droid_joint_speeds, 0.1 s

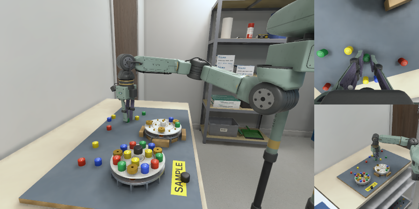R joints 55 100 -86 89 -80 94 55, 773 -94 40, 0 0 -100, 34 94 0, 17. Torso joints 618. Base. Camera 542 596 315, 13 -95 -28, -99 -14 2

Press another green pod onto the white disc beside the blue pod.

[0.00, 0.00, 0.00, 0.00, 0.00, 0.00, 0.00, 1.00, 0.000, 0.000, 0.000, 0.00]
